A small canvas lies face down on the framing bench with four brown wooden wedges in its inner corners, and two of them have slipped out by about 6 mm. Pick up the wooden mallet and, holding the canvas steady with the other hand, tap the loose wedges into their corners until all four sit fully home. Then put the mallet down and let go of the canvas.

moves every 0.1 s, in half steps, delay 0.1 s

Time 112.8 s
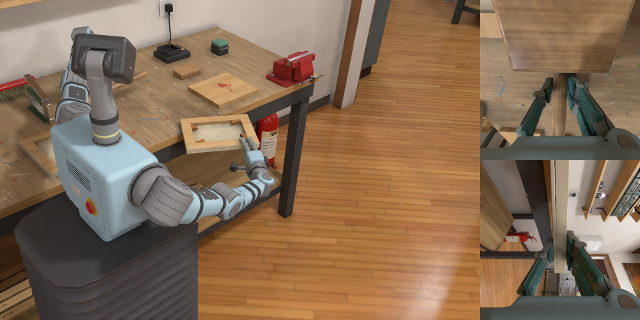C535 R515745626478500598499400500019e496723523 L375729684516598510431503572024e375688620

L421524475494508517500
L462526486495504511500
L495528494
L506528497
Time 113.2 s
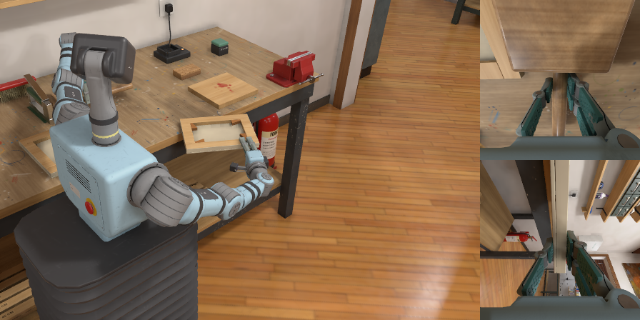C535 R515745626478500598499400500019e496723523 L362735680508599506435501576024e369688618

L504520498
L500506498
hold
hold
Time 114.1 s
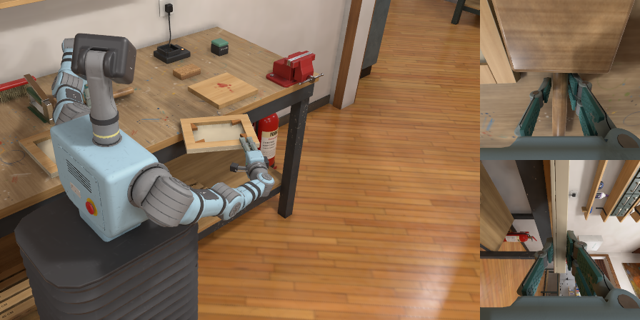C535 R515745626478500598499400500019e496723523 L362739680507600506434500575038e369691618

R500498498502500504500
hold
L498486498
L498466496
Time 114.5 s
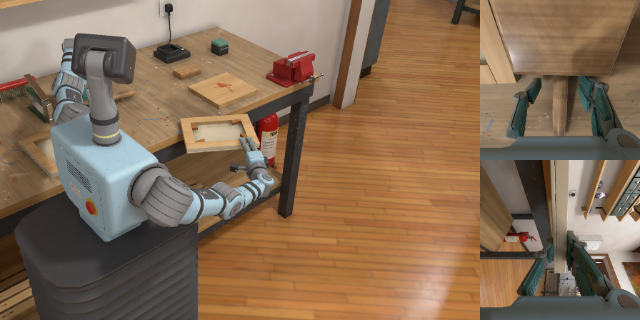C535 R515745626478500598500400500019e497723523 L362740680507600506434500575066e368692618

L497452494
L495448494
L525458503502502500506
L575474520506506497500
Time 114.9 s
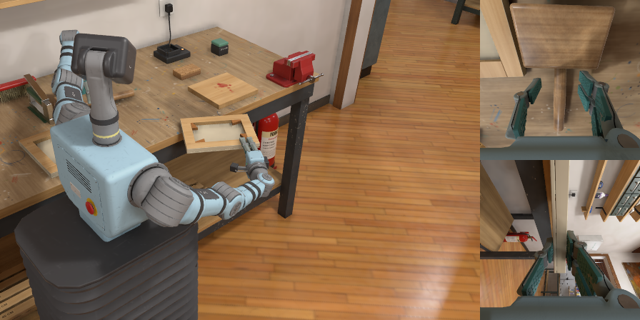C535 R515745626478500598500400500019e497723523 L361730679507600506434500575066e369687618

L610484526508510497500
L624486524508512497500
L623488516507512495500
L622488510507512493500
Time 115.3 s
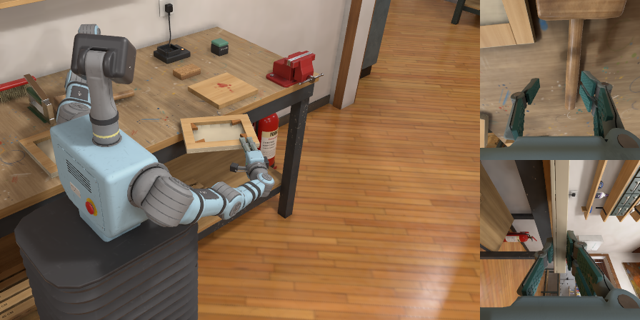C535 R515745626478500598500400500019e497723523 L386726685509599511440496580072e383689622

L621488502507514493500
L624488496507514491500
L626490490505514491500
L625490486503516490500
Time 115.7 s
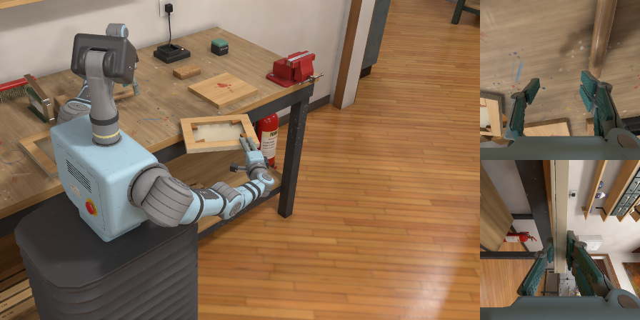C535 R515745626478500598500400500019e497723523 L409724686514598515447495585072e394691622

L622490478503516490500
L621492470503516490500
L619492464501516490500
L616492459501518490500
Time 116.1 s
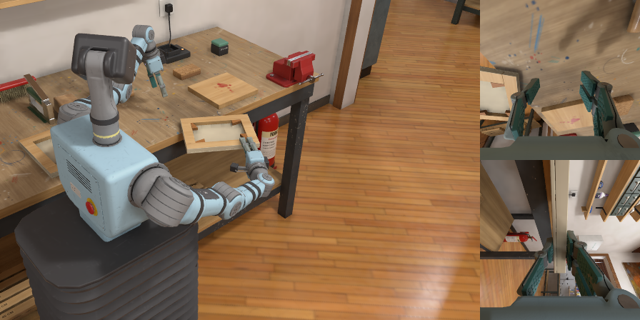C535 R515745626478500598500400500019e497723523 L437722682521597515457495590072e408691621

L615492453501518490500
L613494447499518490500
L610494441497518492500
L606496438497520492500
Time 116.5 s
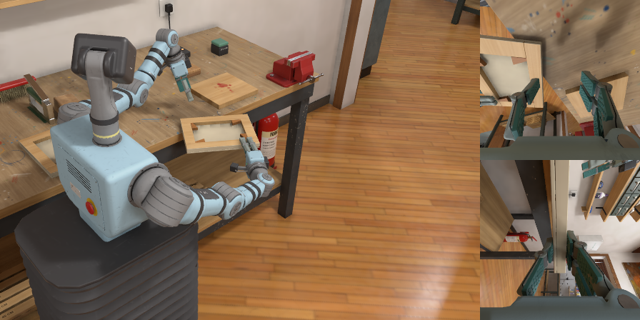C535 R515745626478500598500400500019e497723523 L462720672529595512469497595072e422692617

L583496448499516492500
L537498474
L507500493
hold
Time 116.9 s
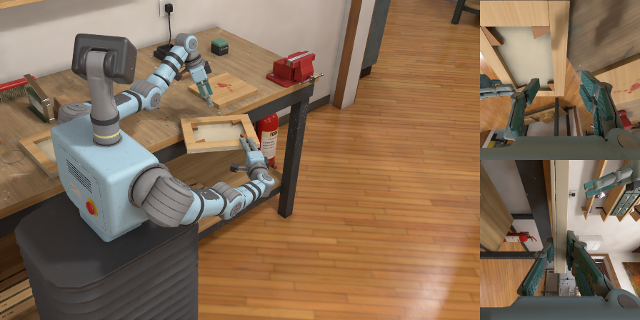C535 R515745626478500598500400500019e497723523 L479719662533594508479499598072e431692612

hold
hold
hold
hold
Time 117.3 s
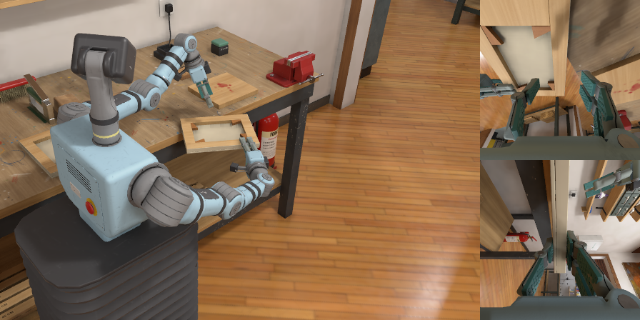C535 R515745626478500598500400500019e497723523 L479720662534594508479499598072e430692612

L498500500
hold
hold
hold
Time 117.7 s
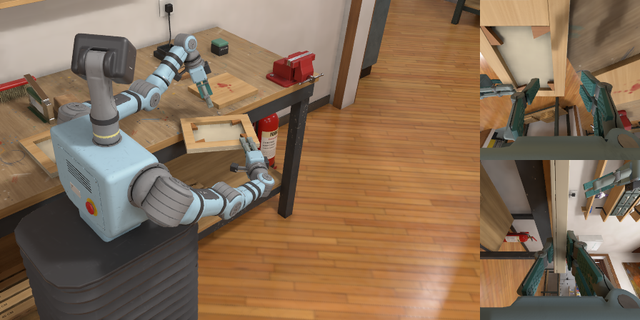C535 R515745626478500598500400500019e497723523 L479720662534594508479499598072e430692612

L502528498498500500500
L502558498
L502568500500502500500
L502566500
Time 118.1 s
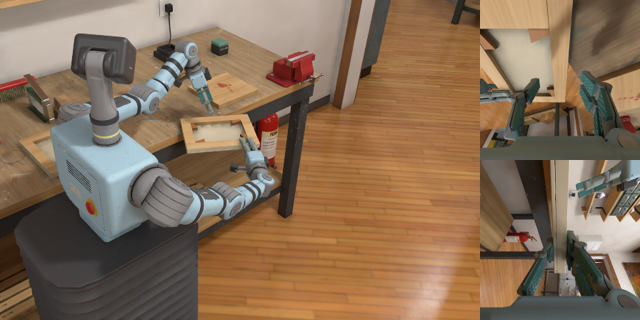C535 R515745626478500598500400500019e497723523 L479728662533594507479500598072e430695612

L500550500
L500532498
L500526498
L500524498
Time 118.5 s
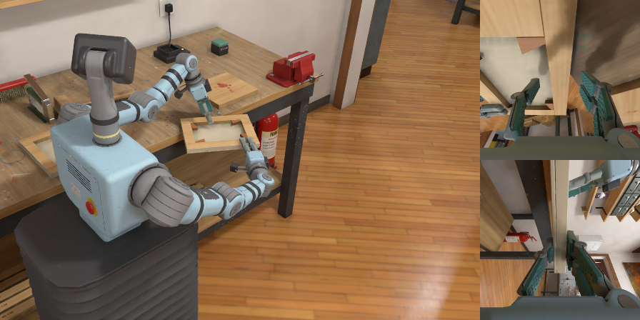C535 R515745626478500598500400500019e497723523 L480738662533594507480500598072e429702611

hold
L500502500
hold
L498498498500500500460
L498498498500500500460
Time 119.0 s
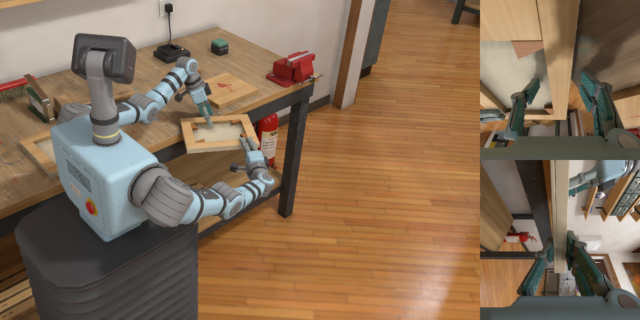C535 R515745626478500598500400500019e497723523 L480741662533594507480500598072e428703610

L500500498500500500460
hold
hold
L500498500500500500460
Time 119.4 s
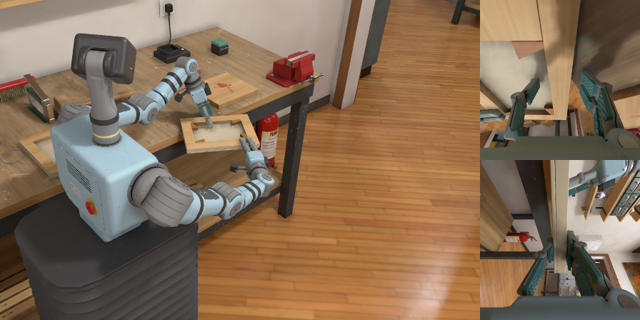C535 R515745626478500598500400500019e497723523 L480741662533594507480500598070e428704610

L500498500500500500460
L500498498500500500462
hold
hold
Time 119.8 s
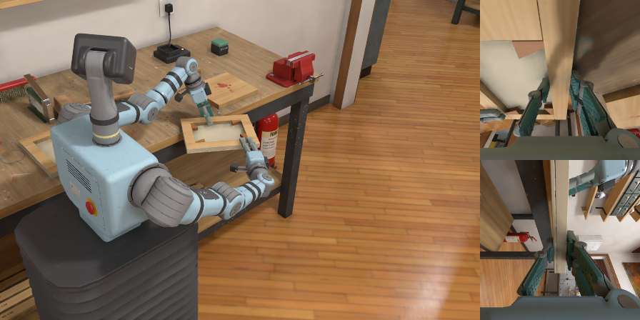C535 R515745626478500598500400500019e497723523 L480741662533594507480500598034e428703610

R498498498500500500534
hold
R498498498
L500498500
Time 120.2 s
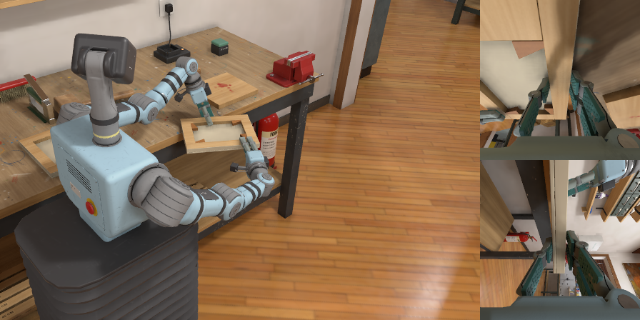C535 R515745626478500598500400500029e496724523 L480741662533594507480500598034e428703610

hold
hold
hold
hold
R503500488
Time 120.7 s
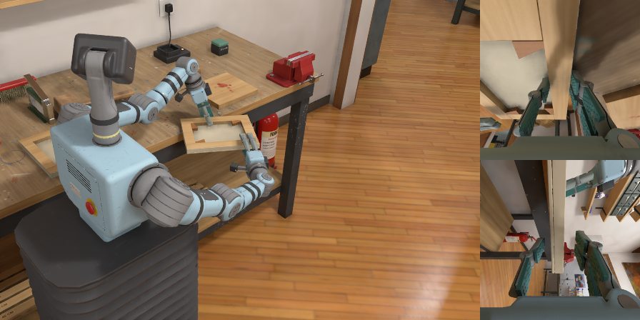C535 R515745626478500598500400500053e496724523 L480741662533594507480500598034e429703610

R508500465
R510498450 L500494498
R510498447 L500486498
R532494446502504498500 L498480498
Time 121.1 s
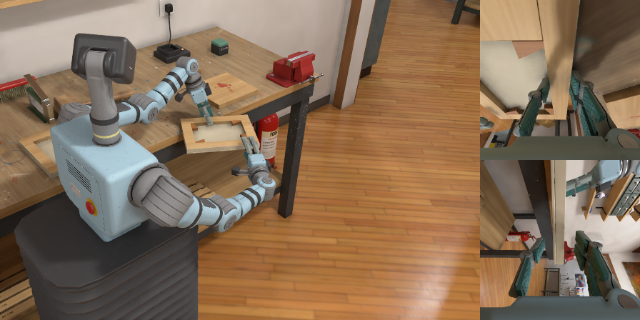C535 R517745618478501598500400501053e492734515 L480741662533594507480500598034e429703610

R573484447503512494500 L498472500
R578482461505512493500 L479470508498496498500
R540490483504506498500 L442478525498492498500
R510496497 L416486538500488500500
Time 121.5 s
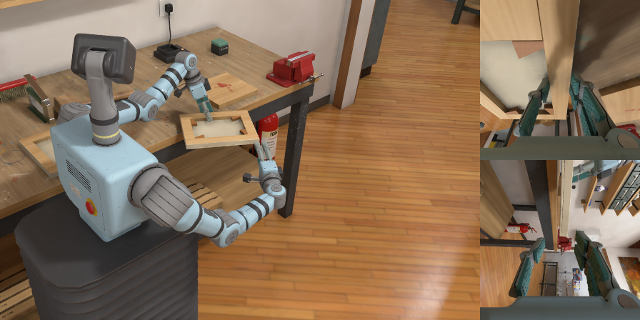C535 R529743609484500599496400500053e497736509 L478736663533594507478500598034e428702611

L406492543498486500500
L404494541498486500500
R500500498 L408494539500486500500
L410496538500486500500
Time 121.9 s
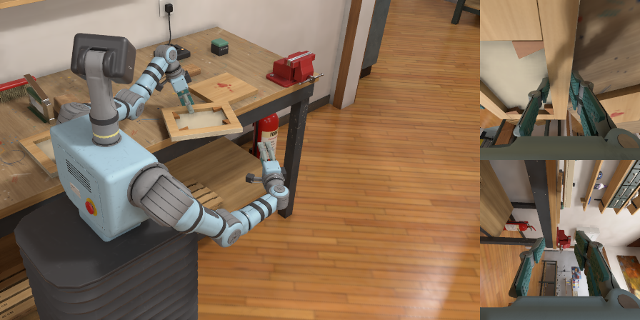C535 R530742609485500599496400499053e497736509 L458734672533594510470500595034e415703616

L410498540498488502500
L408500541498486502500
L408504541500486500500
L408508541502486500500
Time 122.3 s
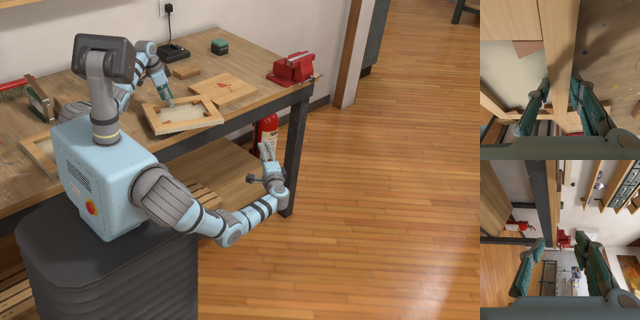C535 R530742609485500599496400499053e497736509 L439734681531594513460501592034e403701620

L410508538500486500500
L431512528500488502500
L467520512
L494524501
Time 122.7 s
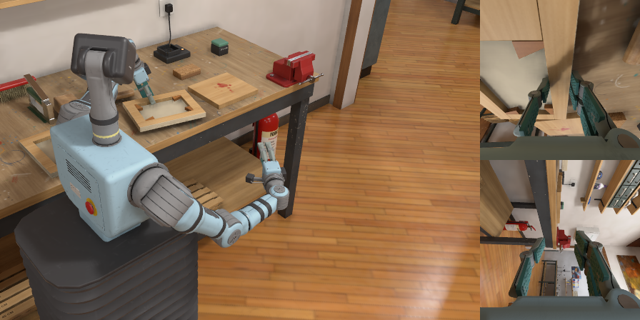C535 R530742609485500599496400499053e497736509 L420737689530594516452501588034e394696621

L502518498
L502508498
hold
hold
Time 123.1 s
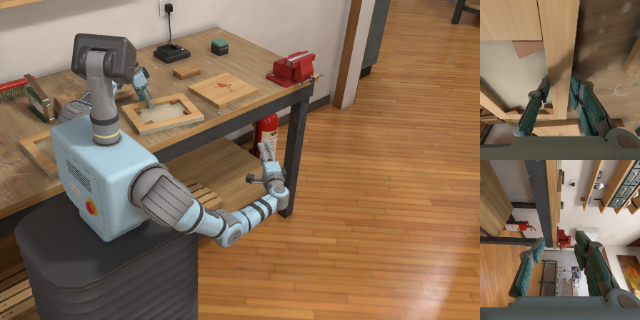C535 R530742609485500599496400499053e497736509 L419741689530594516451501587034e394697621

hold
R500500500500500500540 L500502500500500500537
R500500498500500500540
R500498498500500500540
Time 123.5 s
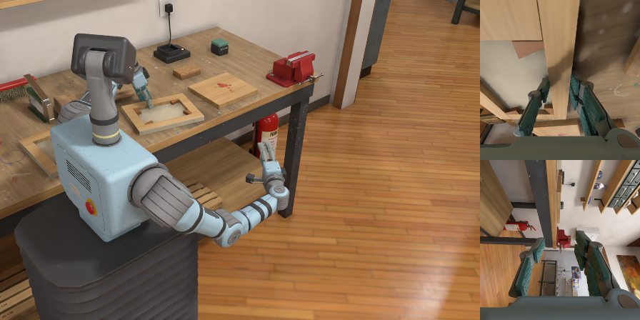C535 R530742609485500599496400499057e497736509 L419741689530594516451501587038e394697621

R500500500500500500540
R500500500500500500531
hold
hold
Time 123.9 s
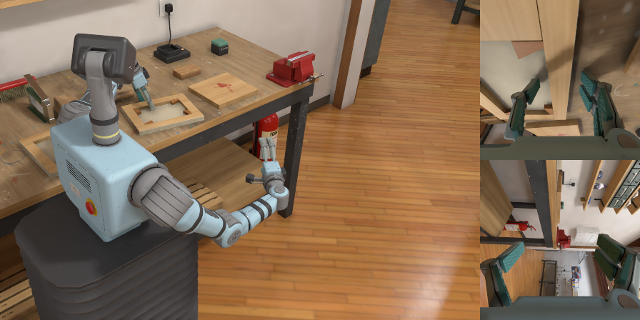C535 R530742609485500599496400499120e497736509 L419741689530594516451501587072e394697621

hold
L500486498
L500462500
L500446500
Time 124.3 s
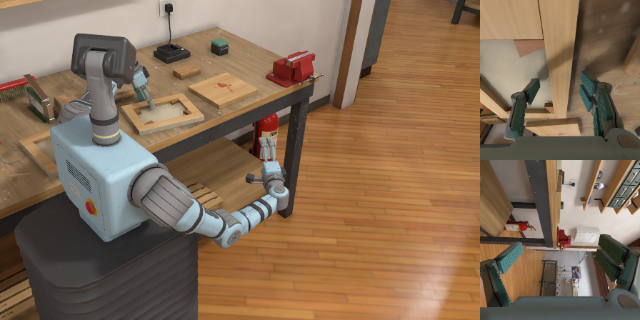C535 R530742609485500599496400499120e497736509 L419739689530594516451500587072e394697621

L500442498
L500434498500500500540
L500424500500500500540
L500412500500502500540
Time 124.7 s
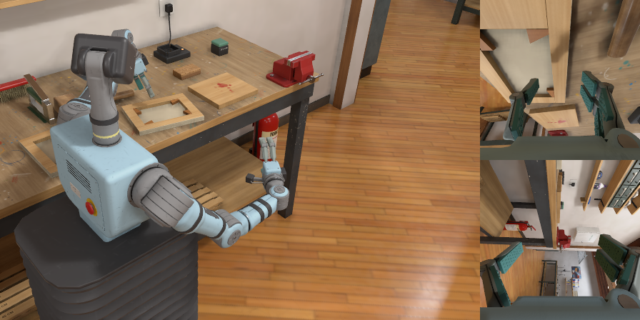C535 R530742609485500599496400499120e497736509 L419725689530594517451500587081e395690622

L502412498500502500532
L502430498
L502466498
L502492500500500502500
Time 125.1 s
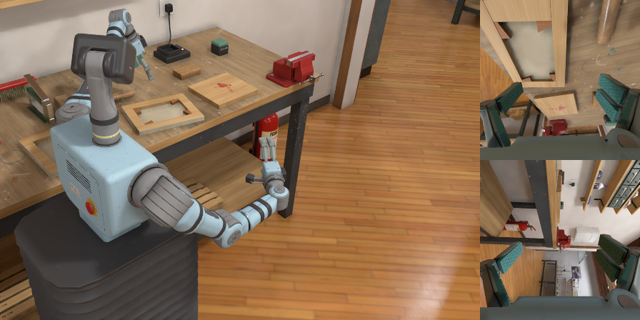C535 R530742609485500599496400499120e497736509 L419709689531594517452500588120e398674622

hold
hold
hold
hold
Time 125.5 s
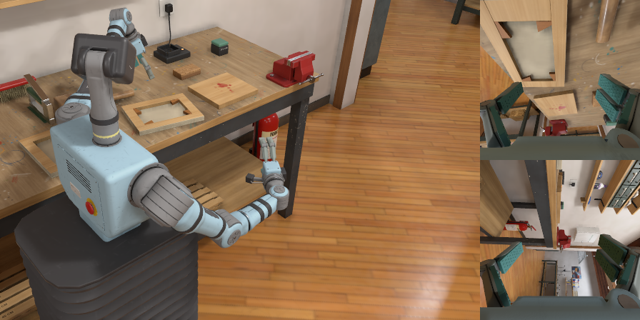C535 R530742609485500599496400499120e497736509 L419709689530594516452500587120e399672622

hold
hold
hold
hold
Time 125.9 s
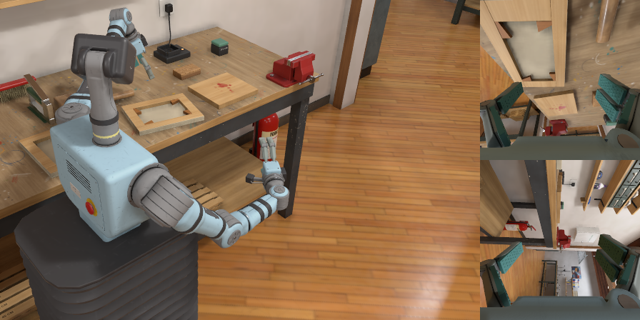C535 R530742609485500599496400499120e497736509 L419709689530594517452500587120e399672622

hold
hold
hold
hold
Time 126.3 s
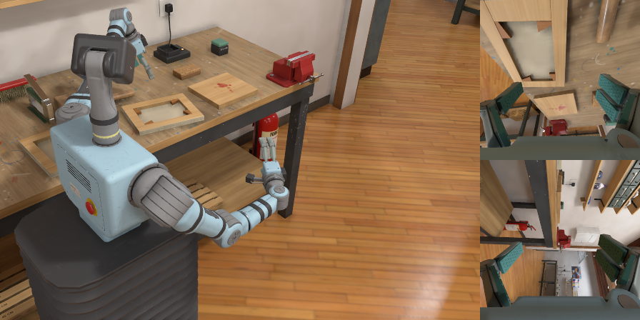C535 R530742609485500599496400499120e497736509 L419709689530594517452500587120e399672622

done
